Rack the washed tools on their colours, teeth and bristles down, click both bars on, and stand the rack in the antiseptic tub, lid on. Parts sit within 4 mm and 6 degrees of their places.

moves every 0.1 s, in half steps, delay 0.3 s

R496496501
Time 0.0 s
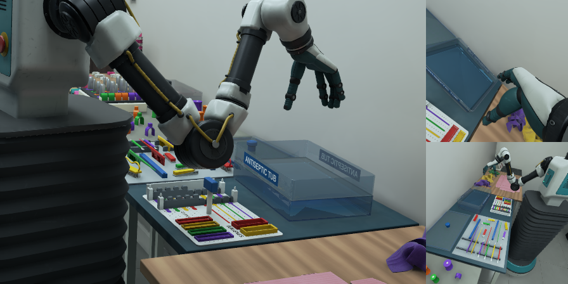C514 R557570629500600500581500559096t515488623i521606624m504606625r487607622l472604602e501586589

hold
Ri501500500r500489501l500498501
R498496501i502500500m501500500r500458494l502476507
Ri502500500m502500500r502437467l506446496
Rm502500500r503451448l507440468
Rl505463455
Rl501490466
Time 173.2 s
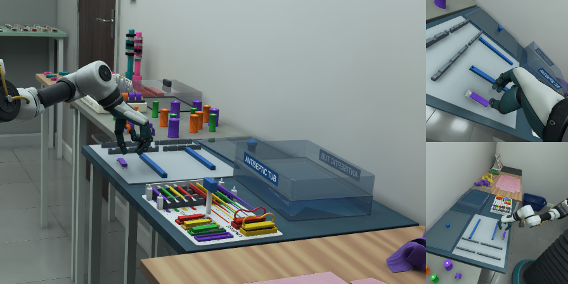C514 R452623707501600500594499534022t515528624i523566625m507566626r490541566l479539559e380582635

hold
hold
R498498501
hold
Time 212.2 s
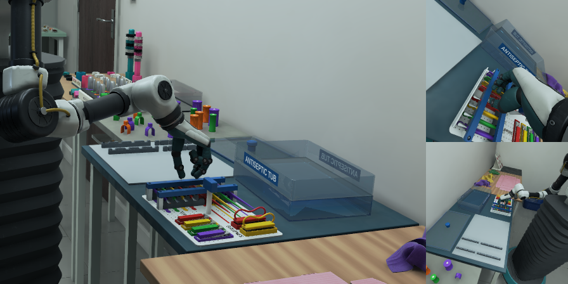C514 R496619649500600500590500544018t515530624i524563626m506563625r490540566l478539560e418573581

R514502473
R506504485500498500500
R504504492
R502506499
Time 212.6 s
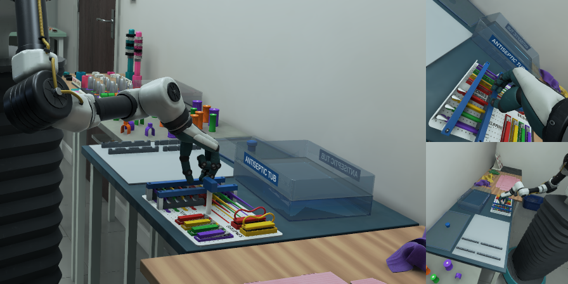C514 R500620640500600500590500543018t515530625i524563626m506563625r490540566l478539560e425564569

R501506502
R500508503
R498510501
R497512500
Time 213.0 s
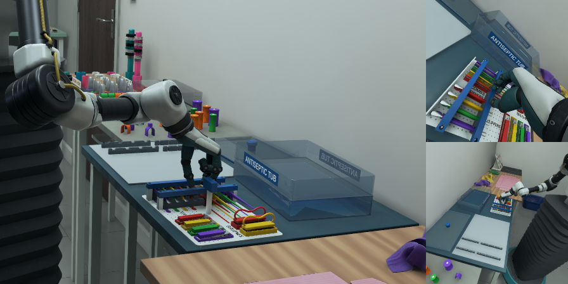C514 R500621639500600500590500544018t515530625i524563626m506563625r490540566l478539560e426563568

R497516497
Rt501499500
R499516498
hold
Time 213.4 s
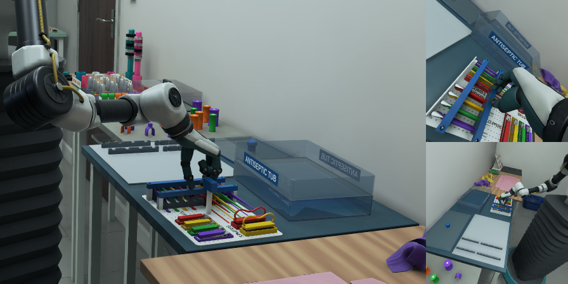C514 R500622639500600500590500544017t514531624i524564626m506563625r490540566l478539560e425564568

hold
hold
R499508498t502485500i500513499m500513500
R500502500t502476499i500519499m500519500
R500496500t502473499i500521499m500514500
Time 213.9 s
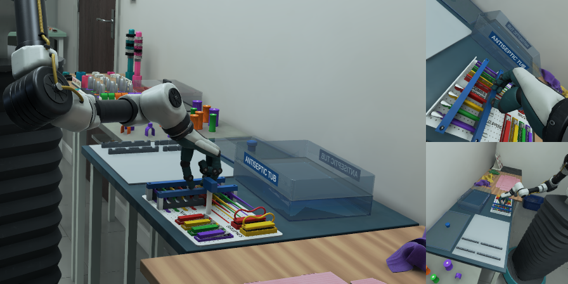C514 R500622639500600500590500544017t514531624i524563626m506563625r490540566l478539560e425564569

R498490501500502500500t501479499i499517499m500511501
R500484503502506499500t499496500i500504500m500507500
R505480503506514498500t499506501i500497501m500502500
R510476499511526501500t499508501i501494501m500498500
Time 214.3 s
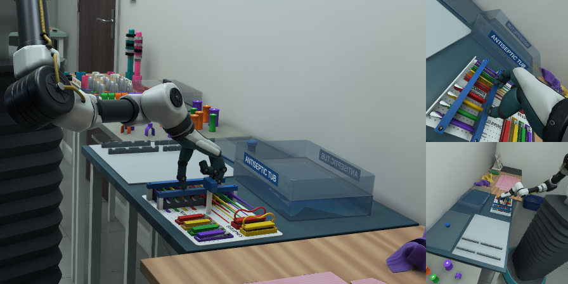C514 R501622639500600500590500544063t517505623i523585624m506581625r490540566l478539560e426563568

R513474497517538502500t499506501i500496501
R516472494523552502500
R516474492524562501500
R514474488527568498500
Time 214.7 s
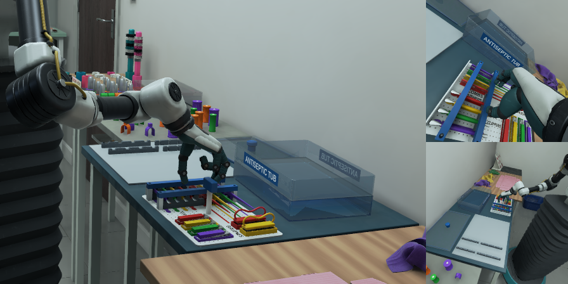C514 R502617638500600507596498528056t515511624i524582625m506582625r490540566l478539560e427561566

R510474487526570497500
R506476482526570494500
R505480481525570492500
R502484477524570491500
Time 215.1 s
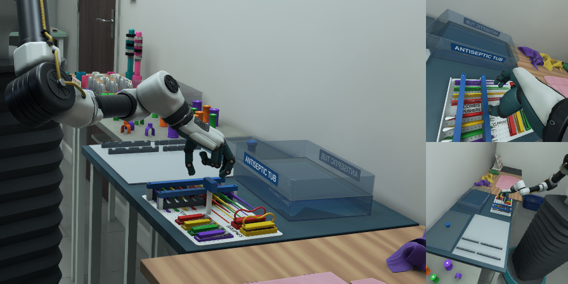C514 R505613637506597522599496489054t515512625i524581626m506581625r490540566l478539560e426561566

R498484476522568489500
R495488475518562487500
R494492477514554488500
R495498481511544491500
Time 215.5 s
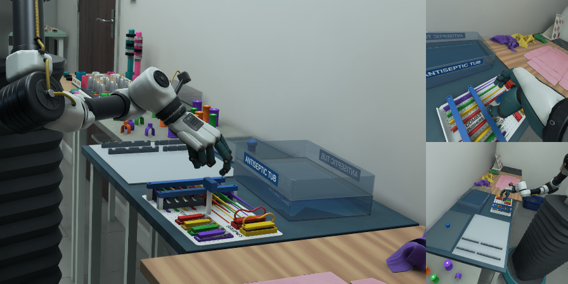C514 R507609632527591531579497439054t515512625i524581626m506581625r490540566l478539560e419568572

R496500483509536492500
R497504487506524495500
R496506493503516497500
R497504497502508499500
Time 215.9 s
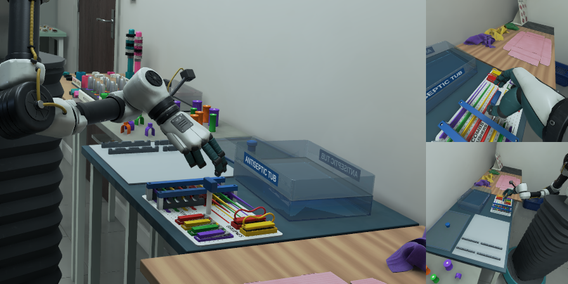C514 R506608627543586527555499417054t515512625i524581626m506581625r490540566l478539560e414572578

hold
hold
hold
R500506503
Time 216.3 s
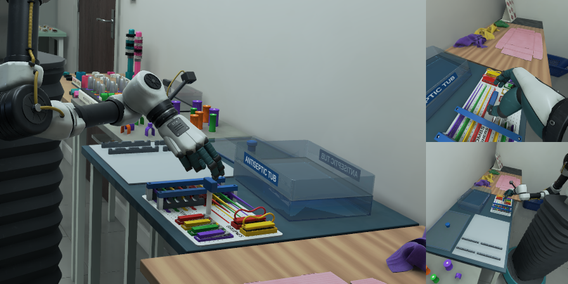C514 R506609625547585526549500413054t515512625i524581626m506581625r490540566l478539560e413573580

R500514503
R500524503
R500526503
R501524504
R500518503
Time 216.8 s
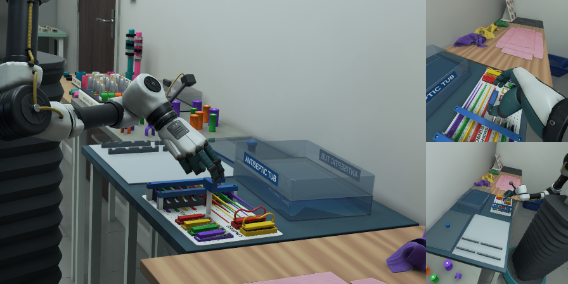C514 R506611625546585526549500413054t515512625i524581626m506581625r490540566l478539560e413574580

R500512503501500502500
R498506501
hold
hold
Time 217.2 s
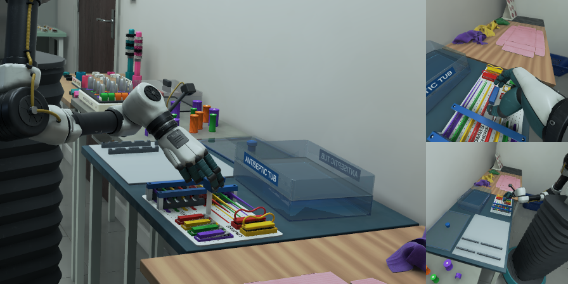C514 R506616625546585526549500413054t515512625i524581626m506581625r490540566l478539560e411575582

R500498503
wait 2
R500500503t500504500i500495500m500495500
hold
R500500503499500498500t500504500i500495500m500495500
Rt500504500i500494500m500495500
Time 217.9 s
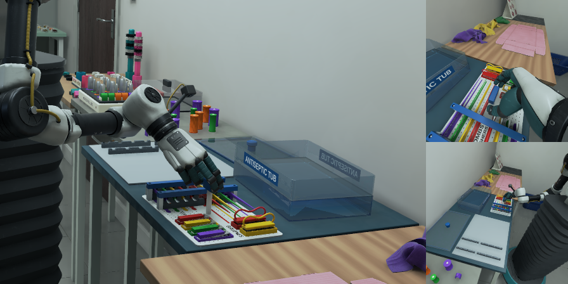C514 R506617625546585526549500413052t515513625i523580626m506580625r490540566l478539560e411575582

Rt500504500i500494500m500495500
Rt500504500i500500499m500499500
Rt500504499i500497499m500499499
Rt501512498i499493499m500495499r500500498l501501498
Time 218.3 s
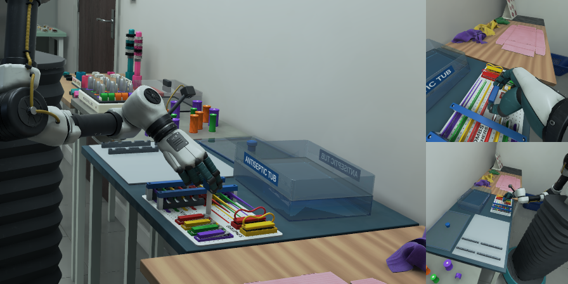C514 R506617625546585526549500413042t515518625i524575626m506574625r490540566l478539560e411575582

R501494502503500503500t501518496i499489498m499491497r500500497
R501490502505500503500t502520496i499488498m499490497l501501497
R501484502508500504500t502520495m500490497r500500497
R498474501507500502500r500500497l501500498
R500462503t503521495r500500497l500500498
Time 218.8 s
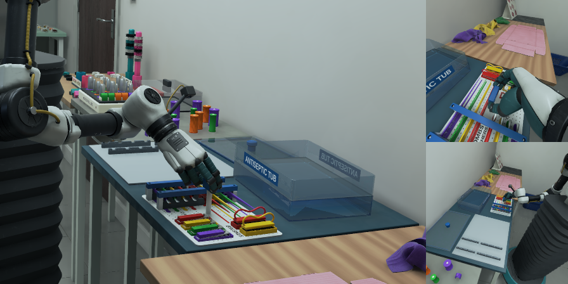C514 R506617625545585527549501413039t514519624i524574625m506573625r490541564l479540558e412574581

R498454504t505521495r500500497l500500498
R497446503
R496450501t509521496m499489497r500501497l500501498
R497460503
